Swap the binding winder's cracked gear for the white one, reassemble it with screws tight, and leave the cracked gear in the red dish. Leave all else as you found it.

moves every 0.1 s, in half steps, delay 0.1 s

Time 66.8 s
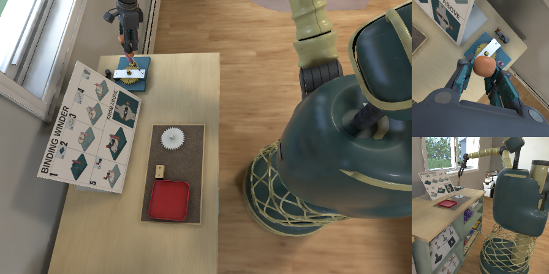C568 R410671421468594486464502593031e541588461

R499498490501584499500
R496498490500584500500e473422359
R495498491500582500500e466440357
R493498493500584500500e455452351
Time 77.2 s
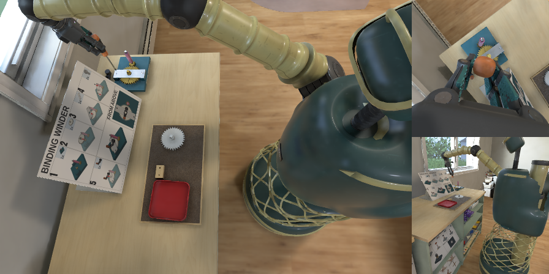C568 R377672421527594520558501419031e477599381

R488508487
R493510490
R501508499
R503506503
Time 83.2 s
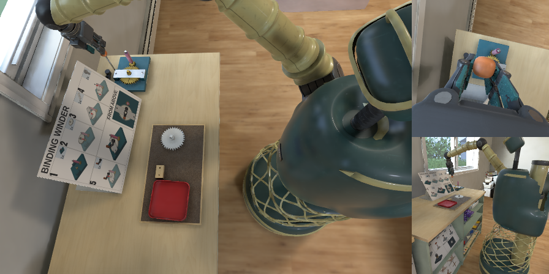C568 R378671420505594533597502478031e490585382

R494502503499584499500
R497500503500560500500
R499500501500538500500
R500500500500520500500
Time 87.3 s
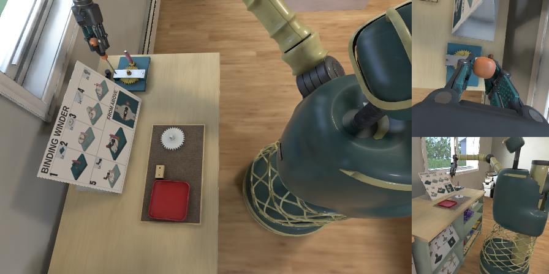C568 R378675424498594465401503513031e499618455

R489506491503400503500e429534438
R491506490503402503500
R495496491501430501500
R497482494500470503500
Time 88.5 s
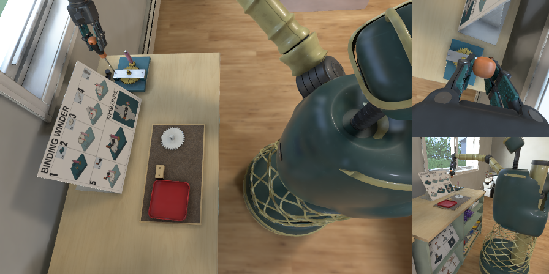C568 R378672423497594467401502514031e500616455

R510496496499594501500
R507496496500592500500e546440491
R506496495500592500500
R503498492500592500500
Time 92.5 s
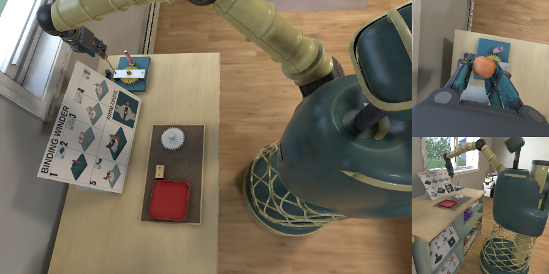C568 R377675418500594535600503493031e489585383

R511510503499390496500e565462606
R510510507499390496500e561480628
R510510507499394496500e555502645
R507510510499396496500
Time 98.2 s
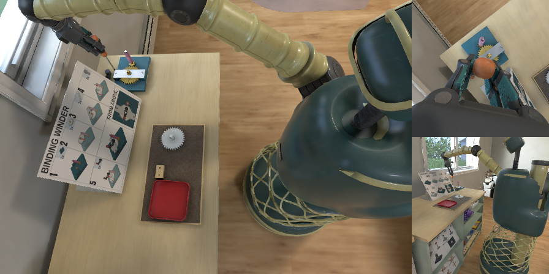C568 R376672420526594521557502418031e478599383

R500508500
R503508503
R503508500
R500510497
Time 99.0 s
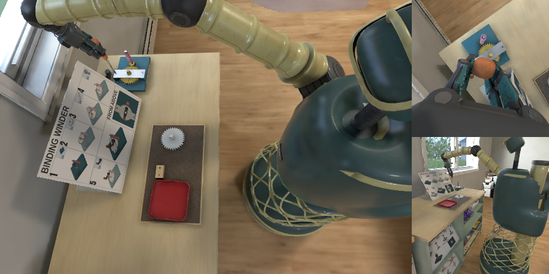C568 R376675419525594523564502423031e478599382

R510510496499400499500e557432518
R510510496499392499500e567430534
R511510498499390496500e567438555
R511510500499388496500e568450579
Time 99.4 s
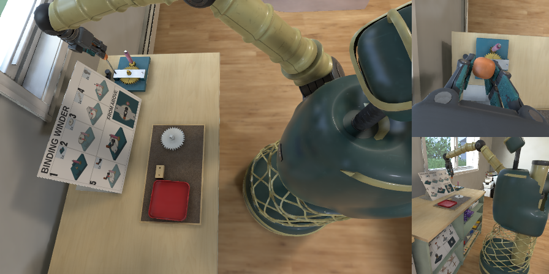C568 R377675418503594535598503483031e490585384

R511510503499388496500e567464605
R510510507499390496500e561484628
R508510509497390494500e555506648
R507510510499394496500e546530659
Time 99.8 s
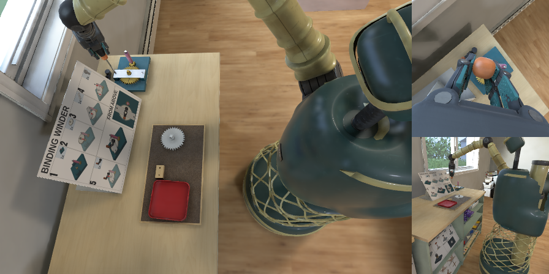C568 R379675419476593527578502562031e505576404

R504510510499398496500
R502508511499400496500
R501508513497404497500
R498508513499408499500e505592621
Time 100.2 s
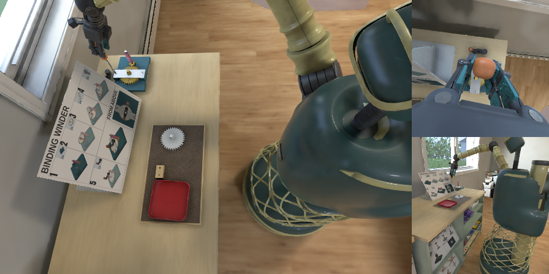C568 R380675420466594504512500599031e514584436

R497508511499408499500
R495508510500408500500
R493508507500408500500
R491508505500408500500
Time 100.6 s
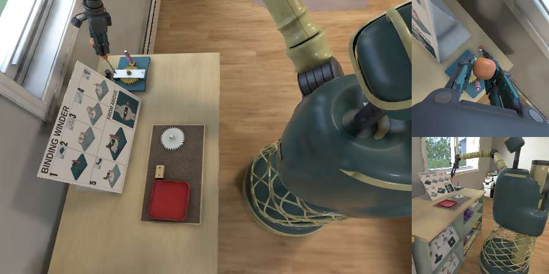C568 R380675423473594480445502584031e513603457

R491508502503406500500e449566504
R490506501501404501500
R489506500501402501500
R489506497501402501500
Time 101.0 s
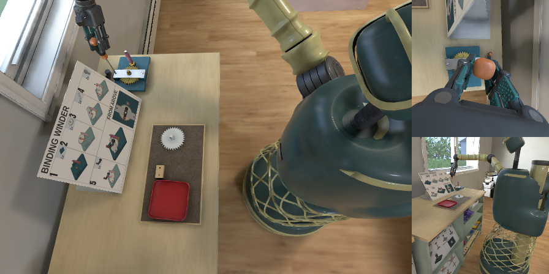C568 R378675424493594467404502527031e502617458

R490506493503400503500
R491506490503400503500
R491504490501404501500e437532438
R493494493501438501500e462518459
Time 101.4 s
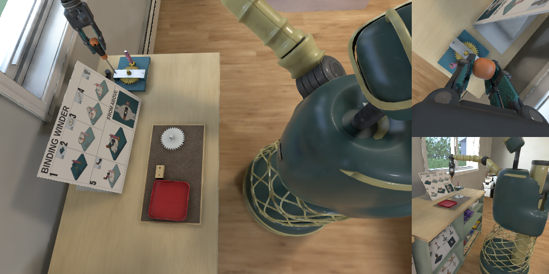C568 R376675424517594470411502454031e487624445

R500480497
R508476500498520504500
R510484499499554501500
R510496502499578501500
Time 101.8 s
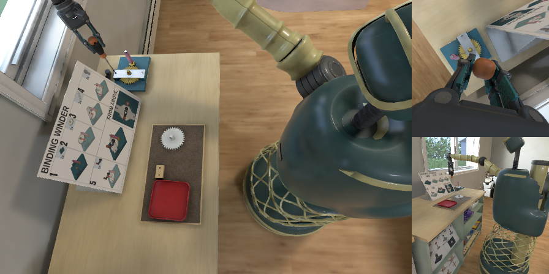C568 R376672423522594475422502437031e484625441

R508498503499592501500
R510494502499598501500e570470561
R510494499499598501500
R510498499499598501500
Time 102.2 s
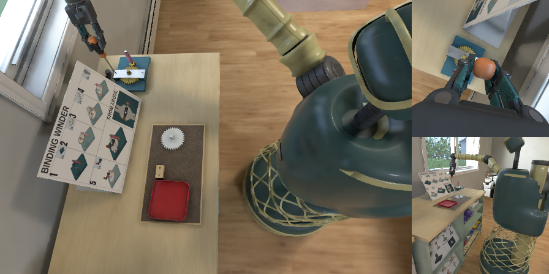C568 R377672423502594467400501498031e497619453

R510498499499596499500
R509496498499594499500e551448505
R506496495500590500500e543442490
R506498495501588501500e535432470
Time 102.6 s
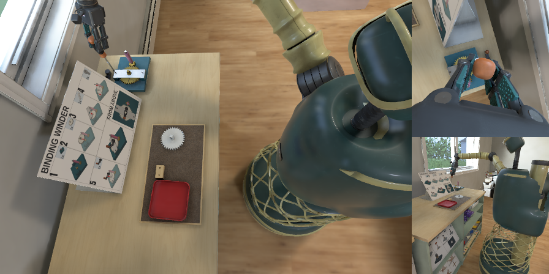C568 R379672423482594472419502559031e510608458

R505496493500590500500e523422449
R503496492500592500500e512418424
R502496490500592500500e500416402
R500498492501594499500e488422383
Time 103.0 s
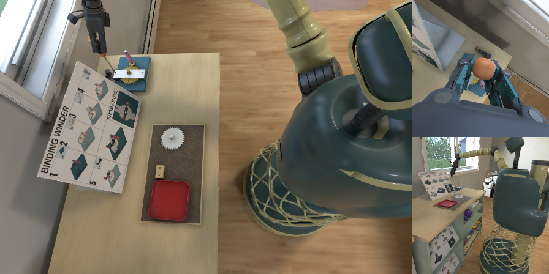C568 R380672422467594492484502599031e515592448

R499498493501596499500
R498498491500600500500
R498498491500604500500e452466354
R495498491501608499500e442490360
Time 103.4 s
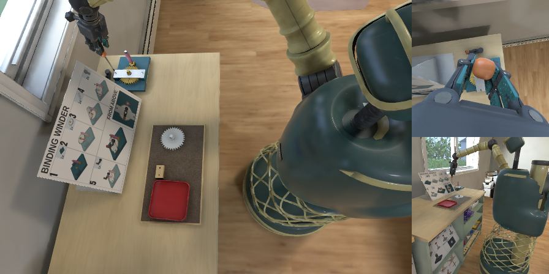C568 R380672421470594516554503584031e511577420

R492500494501610499500e433514371
R490500495501610499500e428532390
R492500497500610500500e424548412
R492500497500612500500e425560436
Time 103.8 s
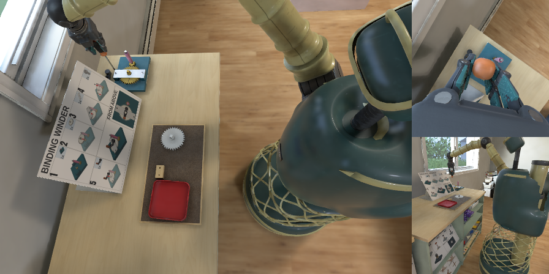C568 R379671420493594533599502516031e497579393

R492502500499610499500e427572462
R493502501499596499500
R497502503500578500500
R499500501501556499500
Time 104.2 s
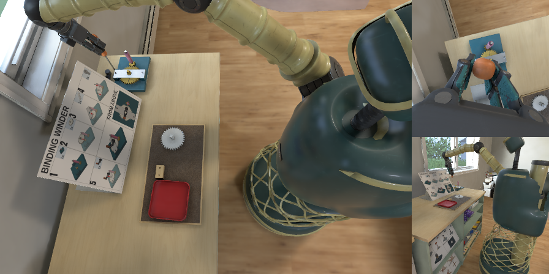C568 R377671420519594527580502440031e483592384

R499500501500534500500
R499502501500518500500
R503498503
hold
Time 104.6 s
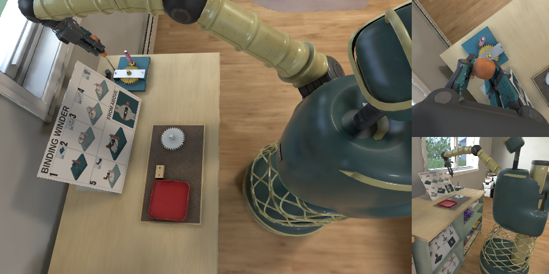C568 R376672420526594521558502419031e478598384

hold
R496504493499500499500
R493508490
R495510494
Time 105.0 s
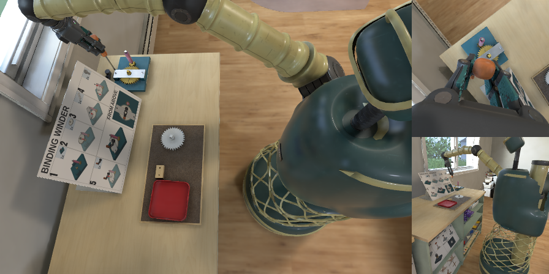C568 R376672420527594520558501418031e478599384

R500508500
R503508500
R503508500
R500510497
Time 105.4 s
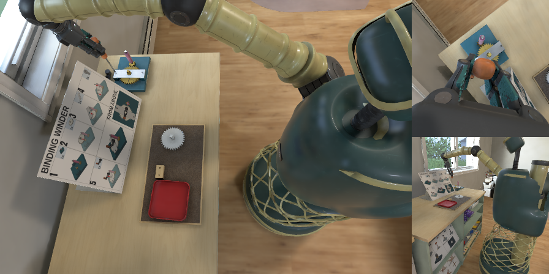C568 R376674420527594520558501418031e477600384

R499514499500496500500
R500514497499474501500e513482505
R502516496499448501500e528464504
R504516496499420501500e542446505
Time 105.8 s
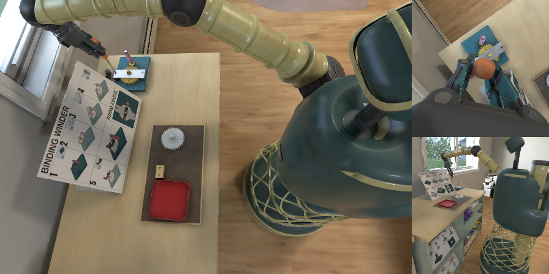C568 R376674419525594523564502423031e478599383

R506516495497400500500
R510516496497390497500
R511516498497388497500e567440558
R510516499497390497500e567452585
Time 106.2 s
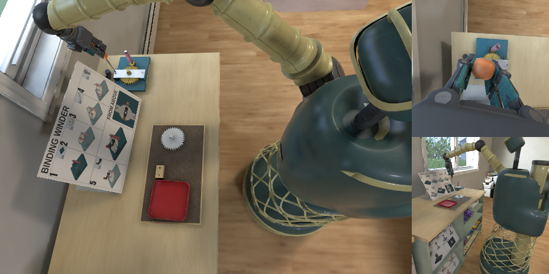C568 R377674418503594535599503483031e490585385

R510516505496390496500e564468607
R508516506496388496500e560486630
R507516507499390496500e555508651
R505516509499394496500
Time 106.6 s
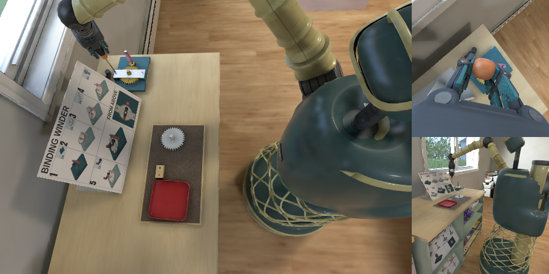C568 R379674419477594527578501562031e505576405

R504514510496398496500
R502514511496402496500
R501514513497404494500e514588636
R498514513499406496500e502598620
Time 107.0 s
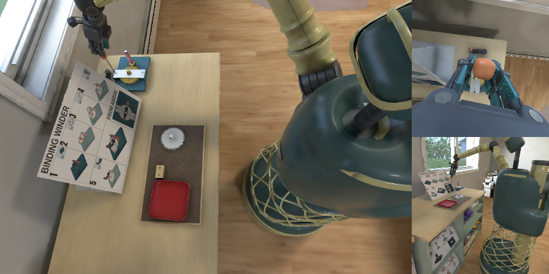C568 R380674420465594504513500599031e514584436

R497514511497408497500
R495514510499408499500
R493514507500408500500
R491512505501406499500
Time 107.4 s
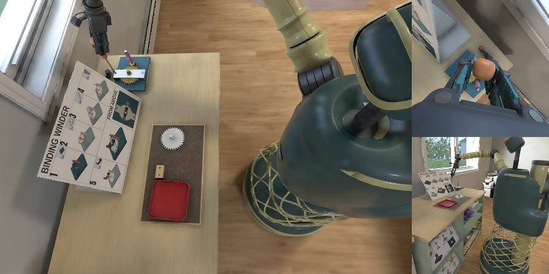C568 R380674423472594481445501584031e513603457

R490512501501406499500e448566502
R489506500500406500500e440560488
R490506498501404501500e436548472
R490506495501400501500e432540456
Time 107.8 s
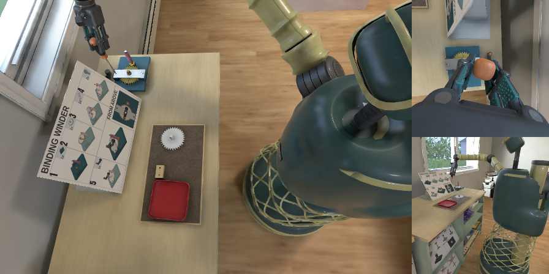C568 R378675424493594467404502528031e502617458

R490506493501400501500e430536445
R491506490501400501500e431540443
R492504491501404501500e441534442
R495492494500436503500
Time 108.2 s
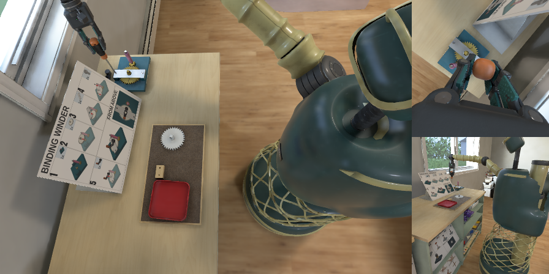C568 R376675423517594471411502455031e487626446

R499480496500478503500
R507476499500522503500
R511486500499554501500
R510496502499576501500
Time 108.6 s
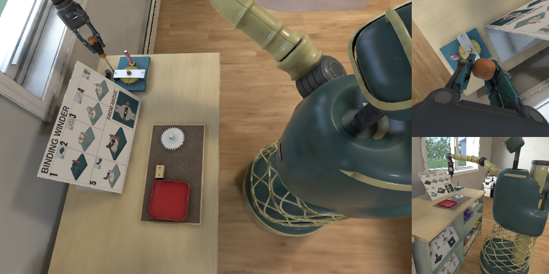C568 R376672423522594475422502438031e484626442

R507498502499590501500e563478562
R508496500499596501500
R510496499497596500500
R510496499497596500500e565464541
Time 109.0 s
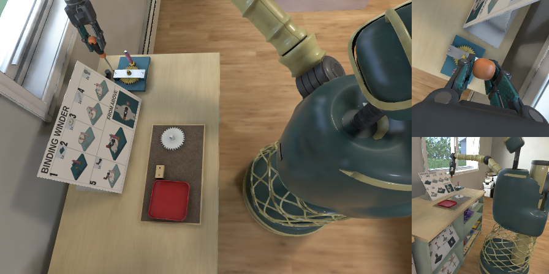C568 R377672423502594467400501497031e496620454

R509496498500596500500e561460528
R509496498500594500500
R506496495500590500500
R505496493500590500500
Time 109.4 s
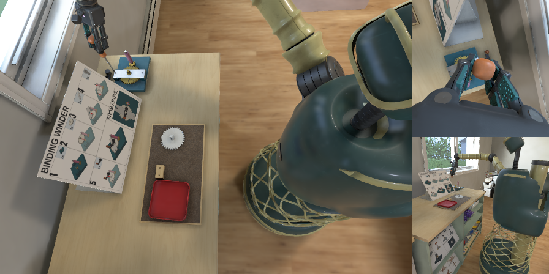C568 R379672423480594474424502564031e509611460

R505498493500590500500e523430460
R503498494500588500500e514428444
R502498493500588500500
R500496492501590499500e491424405
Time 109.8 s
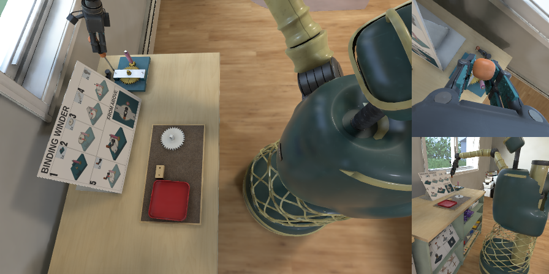C568 R380672422467594492481502598031e515596452

R500496492501592499500
R499498493500596500500
R496498493500602500500e459458367
R493496493501606499500e449478368
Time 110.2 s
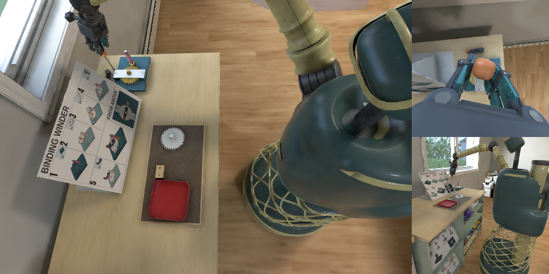C568 R380672421470594515550502587031e511581428

R493498493501608499500e437498373
R492500494501610499500e432516385
R492500497501612499500e429536405
R493502498500612500500e428550428
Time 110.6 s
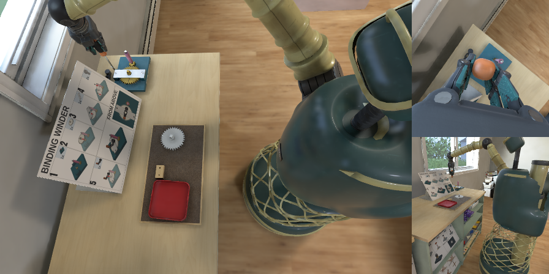C568 R379671420491594532597502522031e499580402

R494502500500610500500
R493500501500602500500
R494500500499584499500e449556489
R497502503499562499500
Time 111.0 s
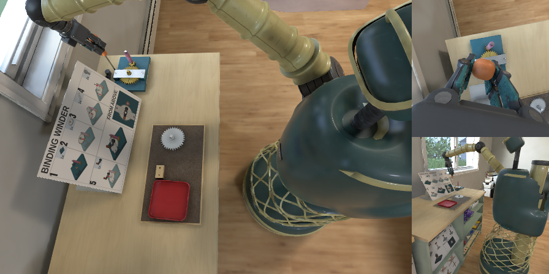C568 R377671420517594528582502443031e484591389

R501500504500540500500
R500498500500522500500
hold
R501500501
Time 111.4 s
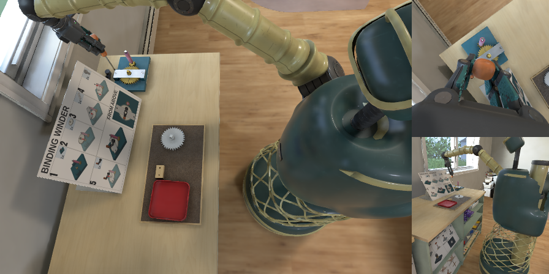C568 R377671421526594520559501420031e479598390

hold
hold
R495502494
R492508491
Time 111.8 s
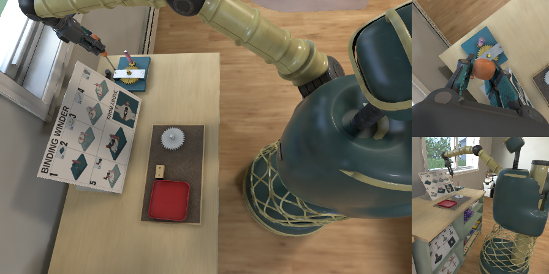C568 R377671421526594520558501419031e479598390

R495510494
R501508499
R503506500
R503506500
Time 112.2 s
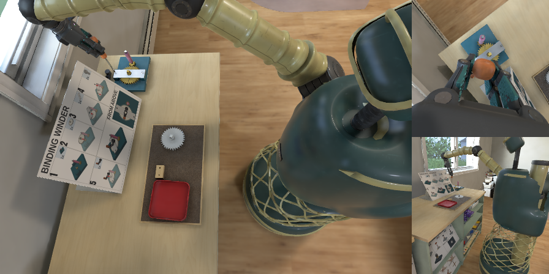C568 R376673420526594520558501419031e478599389

R501510499
R500512497500496500500
R502508496501474499500
R502508496500448500500e522470504
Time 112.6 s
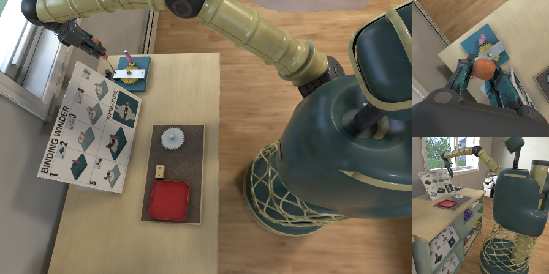C568 R376675420526594521559502419031e478599389

R506510497499422499500e540452514
R509510498499400499500e556440525
R510510496499392499500e565440541
R509510495497390497500e564450561
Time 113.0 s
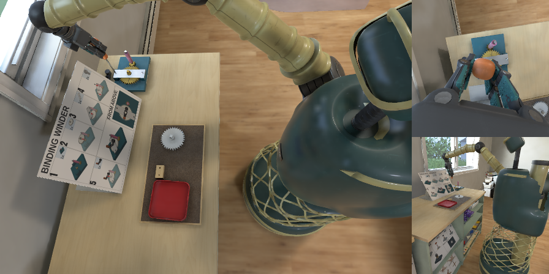C568 R377675419510594533593503463031e487588390

R510510499497390494500e563462583
R510510502499390496500e562476606
R510510505499388496500e559496625
R507510507499390496500e552518639
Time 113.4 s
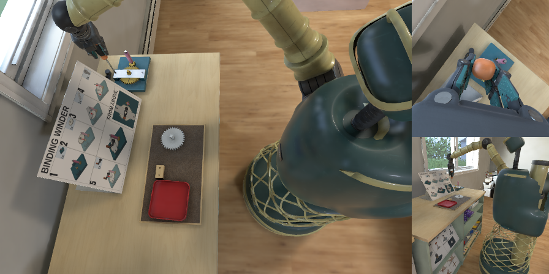C568 R379675419483594531590502544031e502579406

R505510509497396494500
R504510510496400496500
R504510510497404497500e526572631
R502510511497410497500e515582617
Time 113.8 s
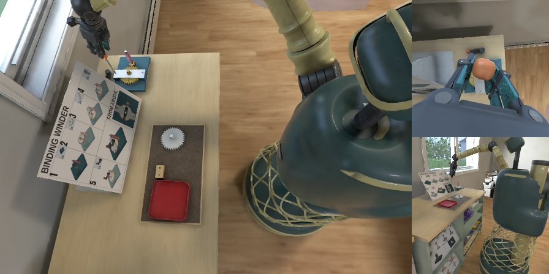C568 R380675420467594510531501595031e512584435

R498508510499412496500e503586598
R497508508500410497500e491586579
R497508508500412500500e483580559
R494508508500412500500e474574540
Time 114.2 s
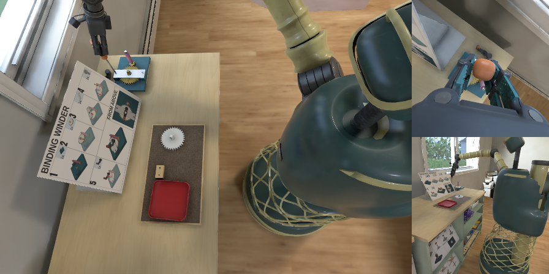C568 R380675422470594487464501593031e514602456

R493508507500412500500e464566520
R491508502500410500500e455556501
R493508501501408501500e447548487
R492508500501404501500e440544474
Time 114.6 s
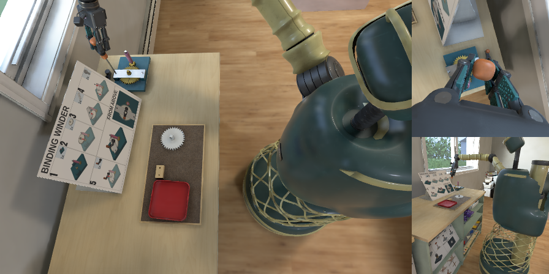C568 R379675424482594472418502558031e506616461

R490506498503402500500e432542459
R489506494503400500500
R490506493501400501500
R492508491501400501500
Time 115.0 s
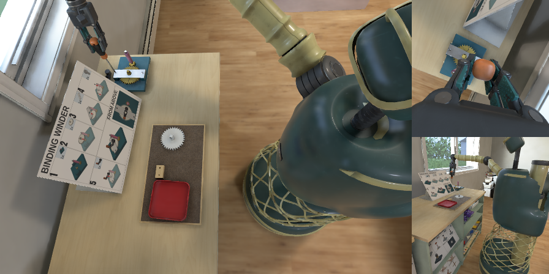C568 R377675424506594467401502488031e492624452

R493508493501422501500
R497508494500462500500
hold
hold
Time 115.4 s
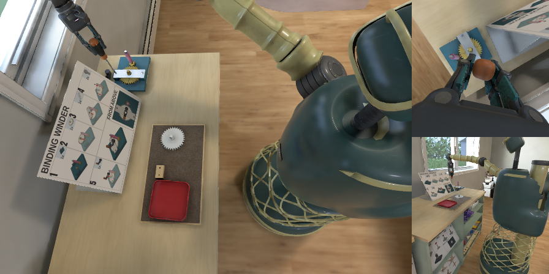C568 R376675423524594477426502433031e482627440

hold
R499490499
R500472497
R512452492501504504500e515480511
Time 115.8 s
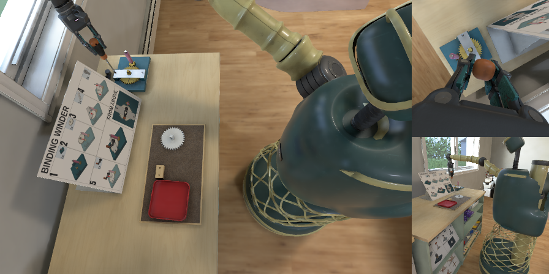C568 R375674422524594477427502431031e482627440

R525444483505508506500
R545462466510514507500
R560486447514520512500
R571498432518524513500
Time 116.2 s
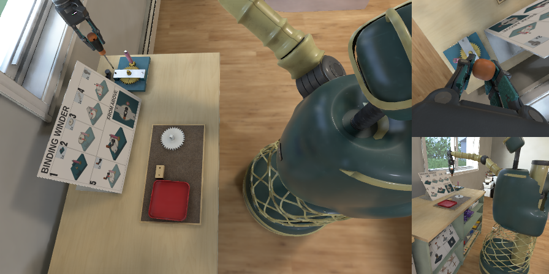C568 R381665419519596480423502436031e489620445

R580500415521530514500e574444535
R589504404525536515500e569440521
R592508393531542515500e554428488
R591514378536548513500e532412446
